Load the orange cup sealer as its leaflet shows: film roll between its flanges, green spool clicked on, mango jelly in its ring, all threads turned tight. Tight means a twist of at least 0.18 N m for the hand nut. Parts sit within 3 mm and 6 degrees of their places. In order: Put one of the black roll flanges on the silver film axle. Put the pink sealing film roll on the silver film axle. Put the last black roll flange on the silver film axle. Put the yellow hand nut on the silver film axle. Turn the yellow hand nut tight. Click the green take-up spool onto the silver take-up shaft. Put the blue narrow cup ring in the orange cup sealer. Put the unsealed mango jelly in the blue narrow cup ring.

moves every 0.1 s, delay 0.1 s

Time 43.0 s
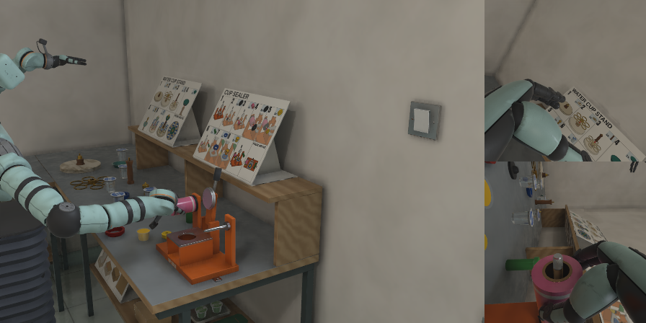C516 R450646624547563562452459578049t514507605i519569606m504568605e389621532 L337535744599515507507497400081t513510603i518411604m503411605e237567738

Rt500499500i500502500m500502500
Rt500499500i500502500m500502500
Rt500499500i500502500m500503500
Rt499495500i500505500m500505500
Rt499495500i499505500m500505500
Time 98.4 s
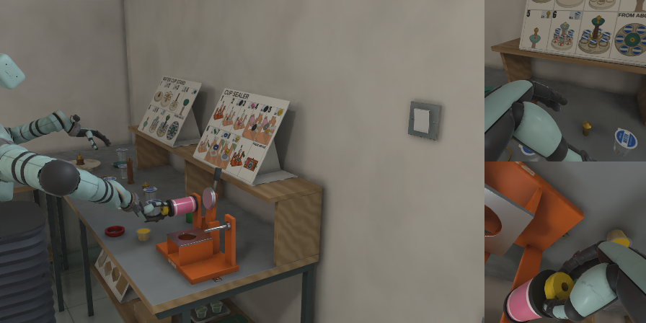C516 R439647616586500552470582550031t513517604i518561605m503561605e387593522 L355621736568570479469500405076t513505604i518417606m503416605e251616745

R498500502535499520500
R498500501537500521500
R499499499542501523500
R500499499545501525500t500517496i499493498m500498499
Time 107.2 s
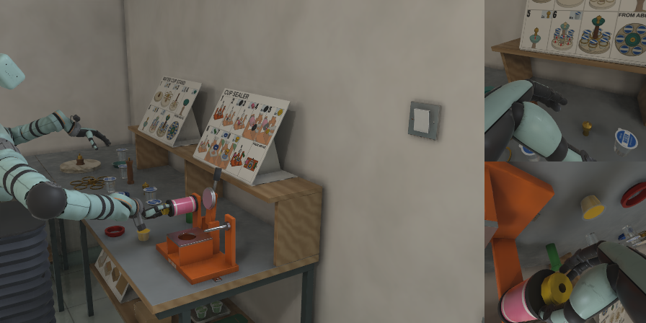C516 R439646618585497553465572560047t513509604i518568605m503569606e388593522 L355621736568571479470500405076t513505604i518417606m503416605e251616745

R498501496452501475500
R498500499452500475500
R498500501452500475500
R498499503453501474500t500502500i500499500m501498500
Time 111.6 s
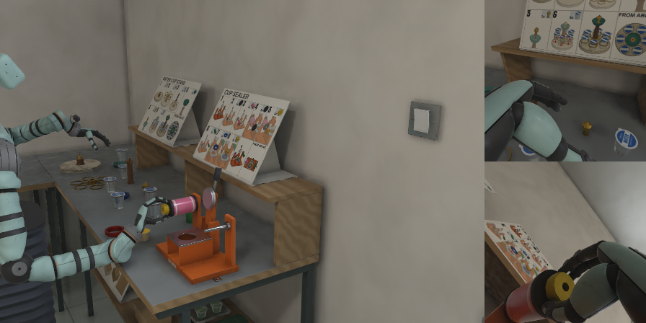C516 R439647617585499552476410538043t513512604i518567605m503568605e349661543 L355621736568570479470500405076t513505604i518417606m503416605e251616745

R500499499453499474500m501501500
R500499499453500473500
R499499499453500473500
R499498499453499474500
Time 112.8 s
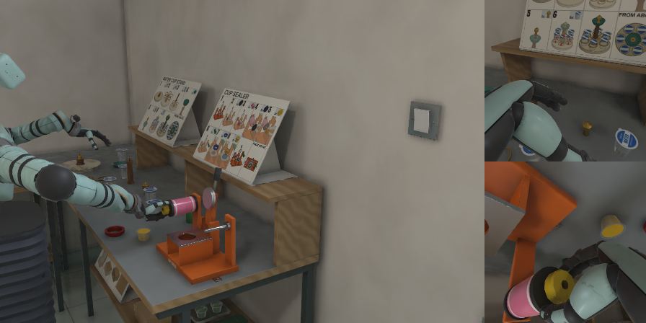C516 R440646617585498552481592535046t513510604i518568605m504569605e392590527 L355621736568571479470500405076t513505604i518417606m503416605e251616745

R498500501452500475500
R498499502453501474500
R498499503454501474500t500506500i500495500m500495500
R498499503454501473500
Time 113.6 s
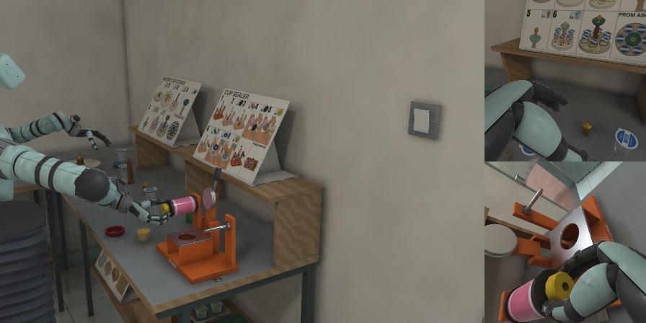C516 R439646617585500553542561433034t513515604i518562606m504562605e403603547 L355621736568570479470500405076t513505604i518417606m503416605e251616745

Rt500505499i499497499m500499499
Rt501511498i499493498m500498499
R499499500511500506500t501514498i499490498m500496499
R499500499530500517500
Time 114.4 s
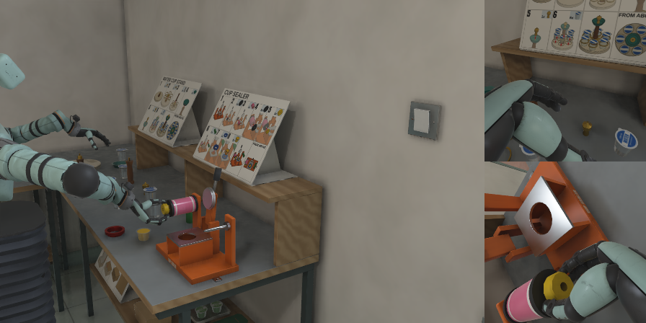C516 R440647617585500552509599487031t512516604i519560605m503560605e396592532 L355621736568570479469500405076t513505604i518417606m503416605e251616745

R499499500546499527500
R499499500546499526500
R499499501543498524500
R498500502539498523500
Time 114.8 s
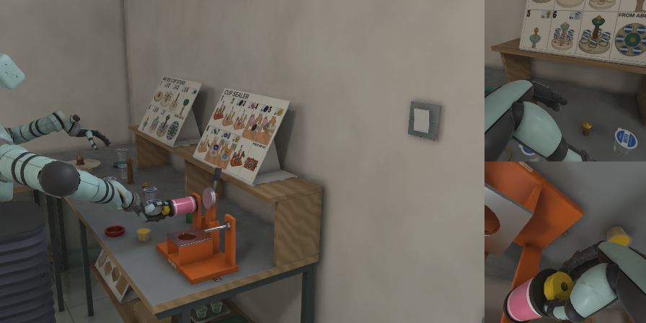C516 R440647617585499552469580552031t512517604i518560605m503560604e387595521 L355621736568570479469500405076t513505604i518417606m503416605e251616745

R498500501536499522500
R499500500539500522500i499494499
R500500499544501524500t502516497
R500500499546501526500t503517497
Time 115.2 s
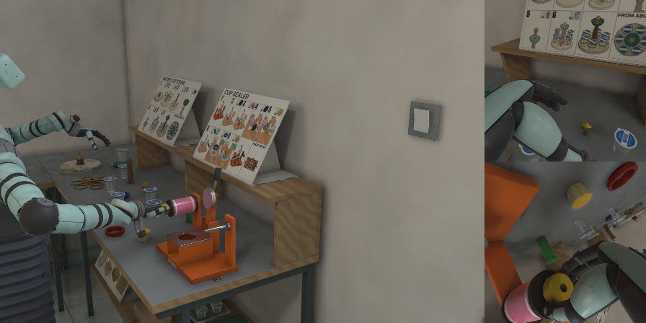C516 R439647617585501553448523582031t511515604i518559605m503559604e372627518 L355621736568571479469500405076t513505604i518417606m503416605e251616745

R499500499547501526500t505516497m501498500
R499500500547501526500i500492498
R499500500547501526500t505514497m500496499
R499500500547501526500
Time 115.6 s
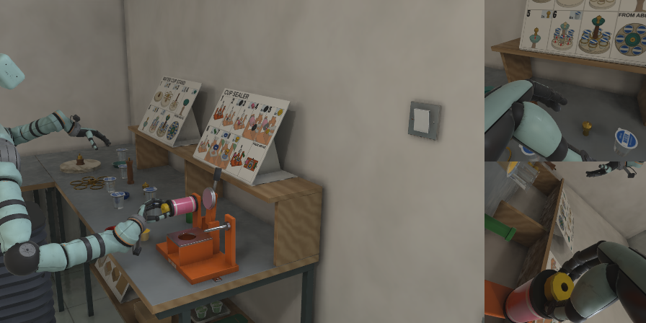C516 R439647617585500553459436565031t511517604i518560605m503560605e357652531 L355621736568571479470500405076t513505604i518417606m503416605e251616745

R499500501547501527500
R498500501547501527500
R498500501547501527500
R499500501547501527500
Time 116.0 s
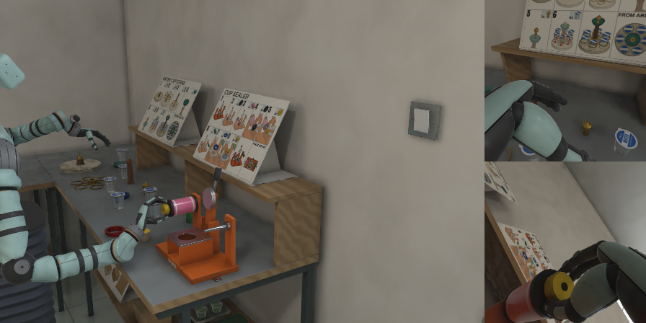C516 R439647617585500553497400505031t512517604i518561605m503560605e344666551 L355621736568571479470500405076t513505604i518417606m503416605e251616745

R498499501545501526500
R498499501531500518500
R498500501514500508500t503511498i499492498m501496499
Rt502505500i500496500m500498500
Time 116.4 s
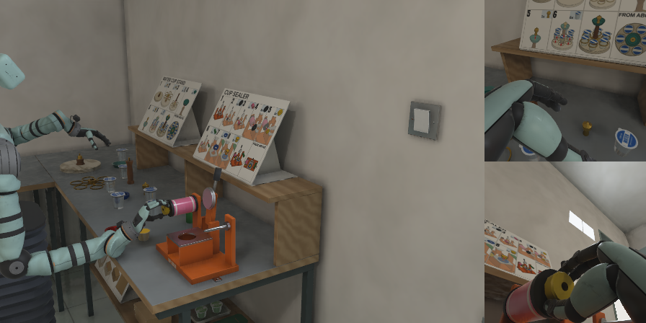C516 R439647617585500553524411462031t512517604i518561605m503560605e334669566 L355621736568570479470500405076t513505604i518417606m503416605e251616745

Rt500499500i501500500m500499500
R499499501486500492500i500501500m500501500
R499500501466500481500t501498500i500501500m500502500
R499501499455500475500t501498500i500502500
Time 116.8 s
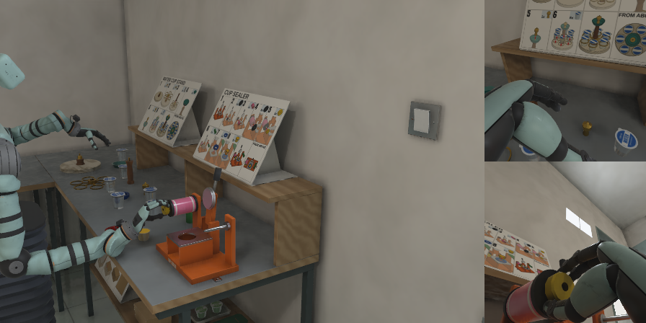C516 R439647618585500553515404475034t512516604i519563606m503563605e339668559 L355621736568570479470500405076t513505604i518417606m503416605e251616745

R500500498454500473500t500495500i500505500m500503500
R500500499454499473500t500495500i500506500m500506500
R500500499453499473500i499504500m501505500
R500499498453500473500
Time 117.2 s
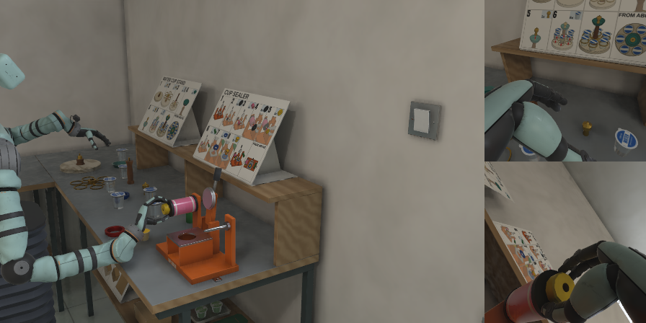C516 R439647618585500553473413542044t512511604i518568606m503567605e352658538 L355621736568570479470500405076t513505604i518417606m503416605e251616745

R500499499453500473500
R500499499453500474500
R499498498453500474500
R499498499454499474500
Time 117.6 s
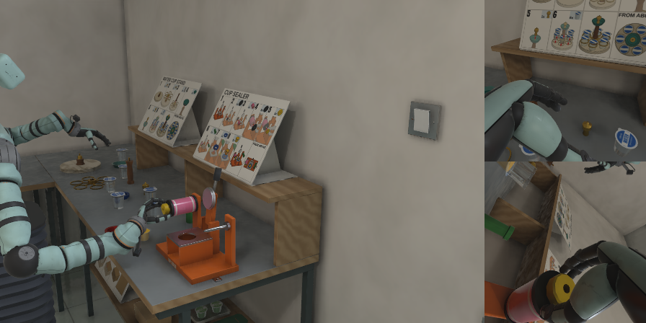C516 R439647617585500552448490585046t512510604i518569606m504569605e366638521 L355621736568570479470500405076t513505604i518417606m503416605e251616745

R499498501454499474500
R499498501456499475500
R499497500460500477500e543412511
R501496497460501477500e533429519
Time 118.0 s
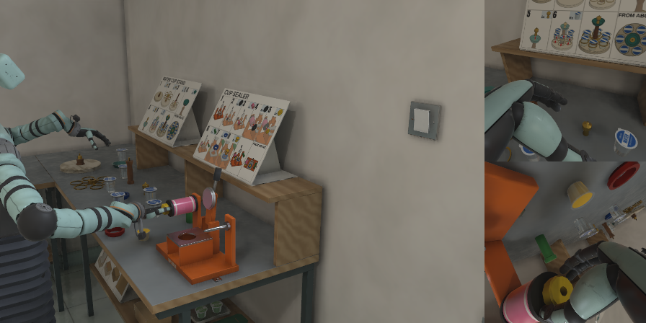C516 R439647618584498554456555571047t513509604i518569606m504569605e384602519 L355621736568571479470500405076t513505604i518417606m503416605e251616745

R501497494456502476500e526453524
R499499495453501475500e522478524
R498500498452500475500
R498500501453500475500
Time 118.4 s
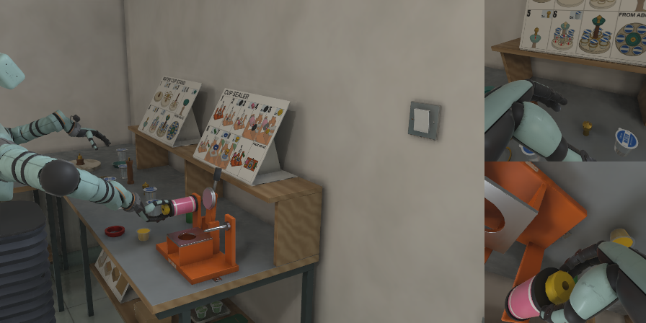C516 R440647616585498553490598519047t512510604i518569606m504569605e394590529 L355621736568570479470500405076t513505604i518417606m503416605e251616745

R499499502453501474500
R499499503453501474500t500506500i500496500m500495500
R498499503454501474500
R497499503463501478500t500506500i500495500m500495500
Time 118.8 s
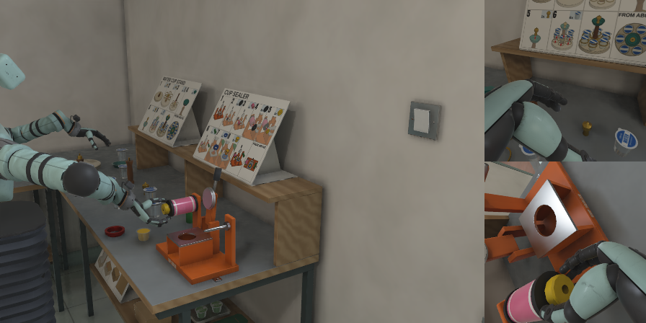C516 R440647616585501553531581451042t512512604i518567606m504567605e402600543 L355621736568571479470500405076t513505604i518417606m503416605e251616745

R497499503482501488500t500504500i500494500m500495500
Rt500504500i500494500m500495500
Rt500504500i500498500m500499500
Rt500502500i500496499
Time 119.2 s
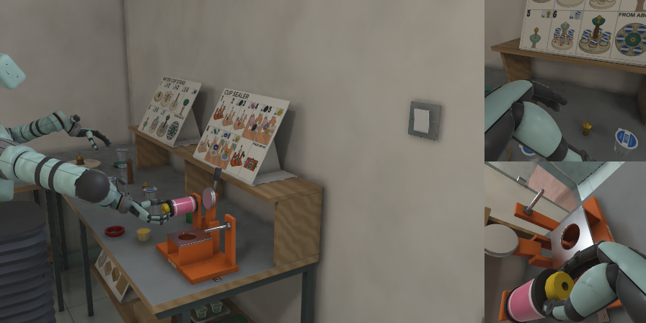C516 R440646617585500553542561432033t513516605i518562606m504562606e403604547 L355621736568570479470500405076t513505604i518417606m503416605e251616745

R499500500509500506500t500507499i500493498m500498499
R500500500528500516500t501512498i500490498m500495499
R500500499542500524500t501513497m500495499e489473473
R499500499546499526500t501515497i499490498m500495499
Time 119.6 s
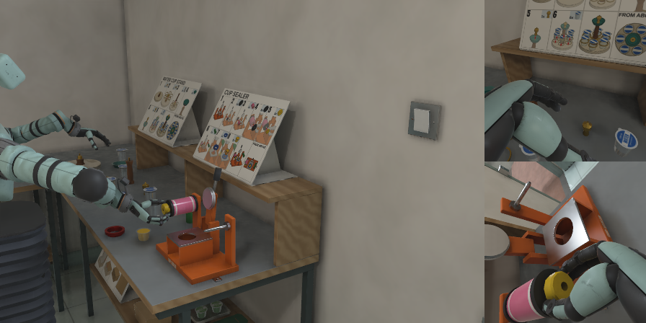C516 R440647617585499552529583453032t513517605i519560605m504561605e401597540 L355621736568570479469500405076t513505604i518417606m503416605e251616745

R499499499546499527500m500496499
R499499499546499527500
R500499500546499527500
R500499500546499526500
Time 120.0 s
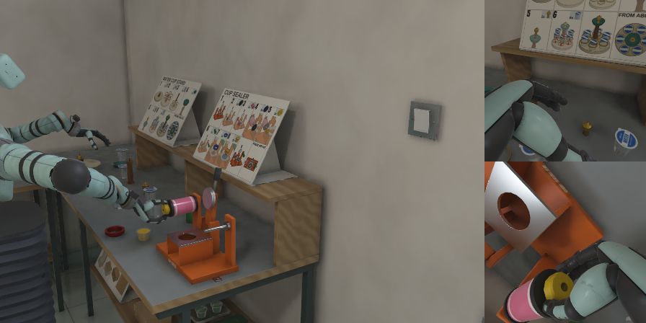C516 R440647617586499552489597520031t512517605i518560605m503561605e392590527 L355621736568570479469500405076t513505604i518417606m503416605e251616745

R499499501543499524500
R498500502539498523500
R498500501536498522500
R499500500539500522500
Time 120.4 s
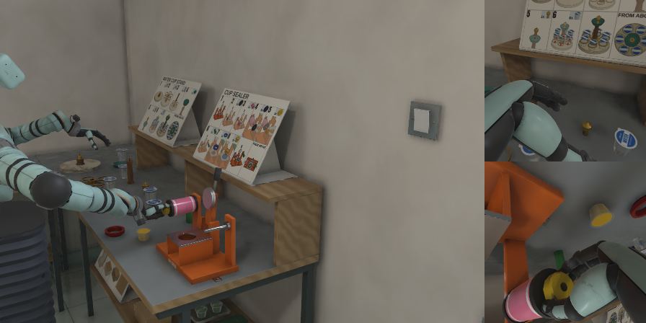C516 R440647617585501553456557570031t513515605i518559605m503559605e382607518 L355621736568570479469500405076t513505604i518417606m503416605e251616745

R499500500543501524500i499494499m500499500
R500500499546501526500
R500500499547501526500
R499500500547501526500
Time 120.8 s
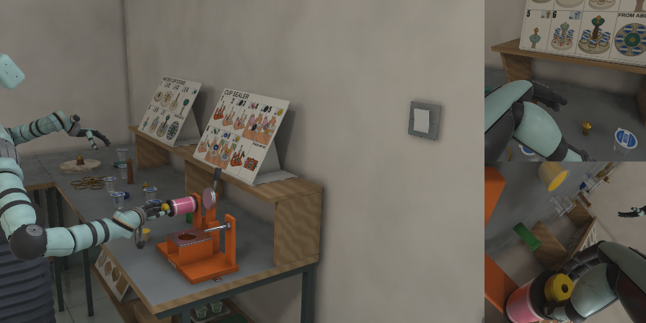C516 R440647617585501553448484584031t511517605i518560606m503561605e364641523 L355621736568570479469500405076t513505604i518417606m503416605e251616745

R499499500547501526500t504515497i499491498m501496499
R499499500547501526500e473540542
R499500500547501527500
R499500500547501527500
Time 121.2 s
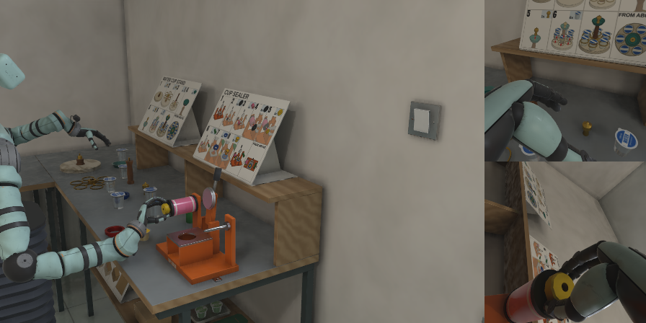C516 R440647617584500554470417547031t511517605i518560606m504561605e351659540 L355621736568570479470500405076t513505604i518417606m503416605e251616744

R499500501547501527500
R499499500546501527500
R499499500546501527500t506514497
R500500499534501520500
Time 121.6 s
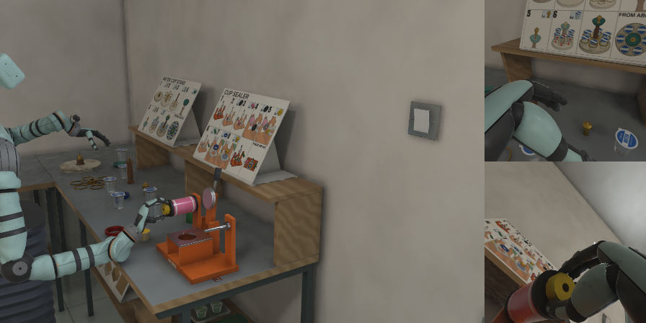C516 R439647618585500553512402481031t509518604i519560606m504562606e338668562 L355621736568570479470500405076t513505604i518417606m503416605e251616744

R499500499515501509500t509513498i499491498
R499500500505501503500t505505499i499496499m500498499
Rt501500500i500501500m499500500
R500500499488500493500t500499500m500501500
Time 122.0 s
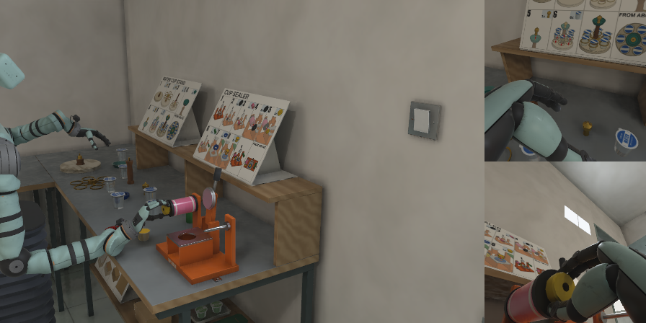C516 R439647618585500553524412460032t509518604i519561606m504563606e334669567 L355621736568570479470500405076t513505604i518417606m503416605e251616744

R500501498468500482500t499498500i500501500m500501500
R500501498457500476500t499497500i500502500m501502500
R500500498455500474500t499496500i500503500m500503500
R500499499454499474500t502494500i499507499m500506499
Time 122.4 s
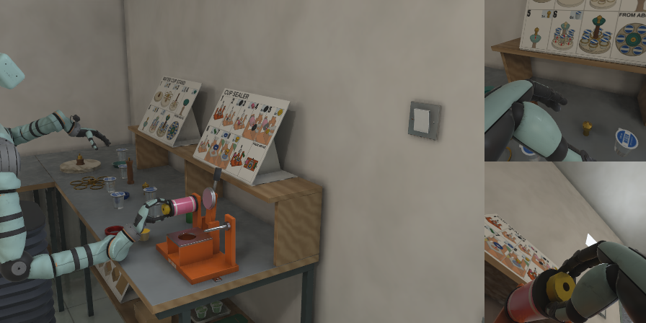C516 R439647618585500552496400507037t508515604i519564606m504565606e345664549 L355621736568570479469500405076t513505604i518417606m503416605e251616744

R500499499454499474500t503495500i499505499m499504499
R499499499468499481500t504497500m499501500
R499499499487499492500
hold
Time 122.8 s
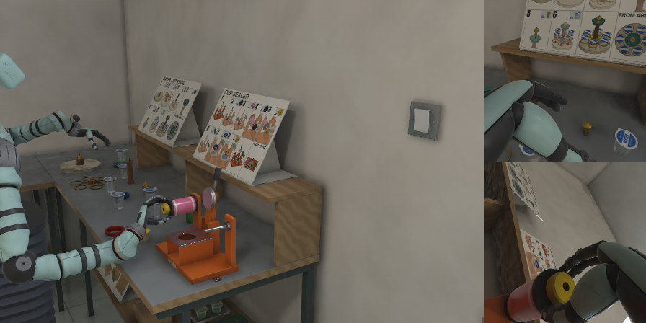C516 R440647617585500553466424555047t511510604i518569605m503569605e354656536 L355621736568570479470500405076t513505604i518417606m503416605e251616744

R500498500499500500500t501500500
Ri500499500
hold
hold
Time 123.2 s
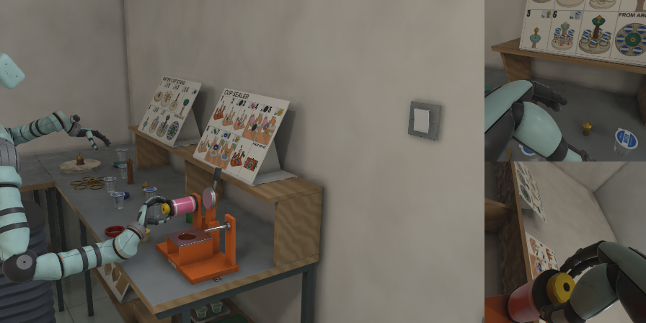C516 R440647617585500553465425556046t513510604i518569605m503569606e354656536 L355621736568570479470500405076t513505604i518417606m503416605e251616744

R498498498501500500500
R496497497502500501500t500502500i500499500m500498499
R496497498502500501500t500505500i500495500m500495499
Rt500505500m500495500
R499498499t500505500i500495500m500496500
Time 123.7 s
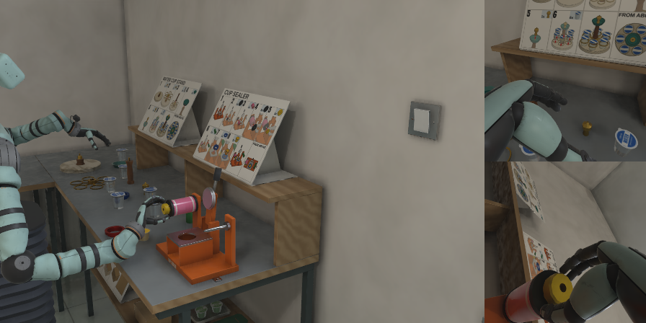C516 R439647617585500553466423555040t513512604i518566605m503565605e353656536 L355621736568570479470500405076t513505604i518417606m503416605e251616744

Rt500504500i500496500m500496500
Rt500499500i500496500m500495500
Ri500496500
Rt500502500i500500501m500501500
Rt501511498i500495499m500498499
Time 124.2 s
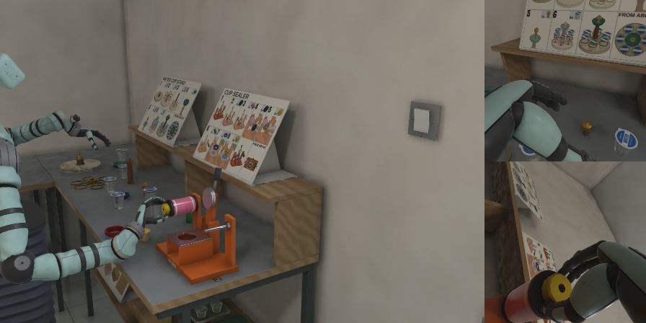C516 R439647617585500553466423555033t513515604i518561606m503561605e353656535 L355621736568570479470500405076t513505604i518417606m503416605e251616744

Rt501519496i500490497m500495498
Rt501522495i500487496m500493498
R499498499502500501500t501520495
R499498499504500502500t501521495i499486497m501492498
R499498499507500504500
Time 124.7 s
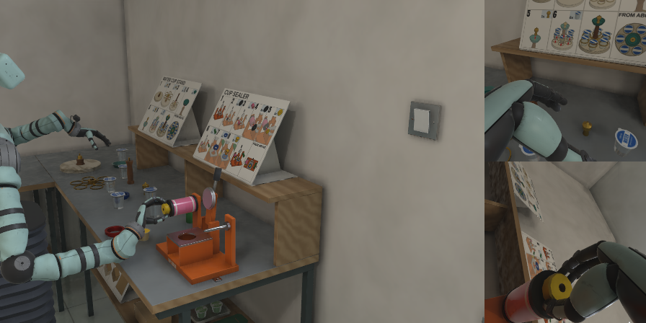C516 R439647617585500553467421552030t513517604i518560605m503560605e353657536 L355621736568570479470500405076t513505604i518417606m503416605e251616744

R499498499511500506500
R499499499513500507500
R500498499514500508500
R500498499515500509500t506521495
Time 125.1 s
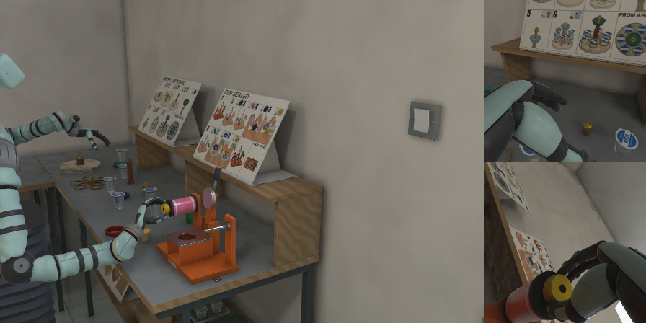C516 R438647617585500553478409535030t508517604i519558605m504561605e349660541 L355621736568570479470500405076t513505604i518417606m503416605e251616744

R500498498516500509500
R500498498516500509500t510522495i498489497
R500498498516500509500
R500498498516500509500t512522494
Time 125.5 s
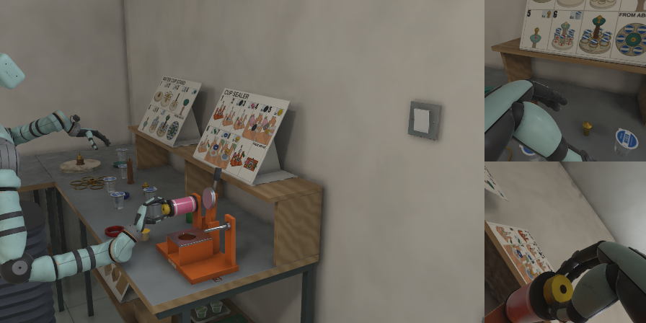C516 R438647617585500553490402516030t507517604i519558605m504561605e345664547 L355621736568570479470500405076t513505604i518417606m503416605e251616744

R500498498516501509500
R500498498516501509500t513522494i498488496
R500499498516500509500
R500499497517500509500t515522494m499491497
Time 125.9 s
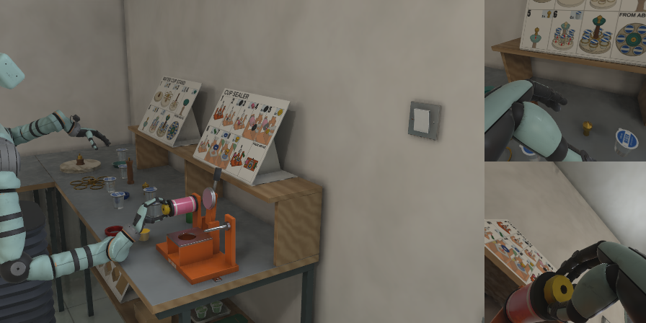C516 R438647617585500553504400494030t507517604i520558605m504561605e341667554 L355621736568570479470500405076t513505604i518417606m503416605e251616744

R501498497517500510500
R501498497516500510500
R500499497515501509500t517522494i496489497
R501500496512501507500t508521494
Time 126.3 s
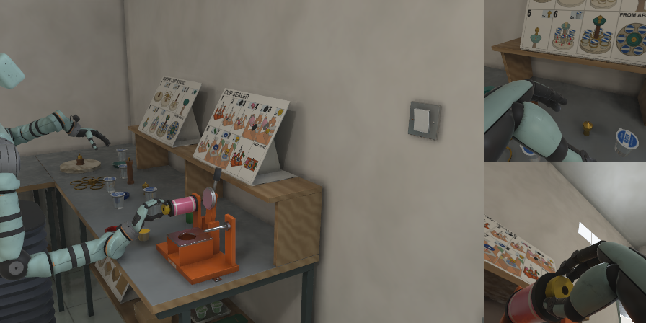C516 R438646618585500553517405473023t520523603i519555604m503561605e336669562 L354621737568570478470500405076t513505604i518417606m503416605e251616744

R502501495509500505500t500514496m501489497
Rt492509497i499493498m501492498
hold
R502503493501501501500
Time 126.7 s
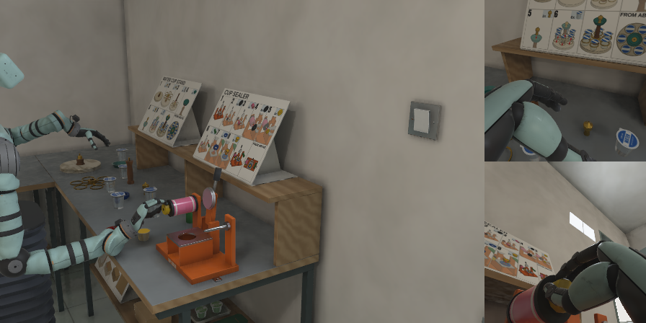C516 R438645618584499554521408466015t523530602i519554604m503561605e335669565 L354621737568570478470500405076t513505604i518417606m503416605e251616745

hold
hold
Rt493504499i499497499m501494498
Rt493493502i499505501m500501500
Rt492483503i500513501m500506500
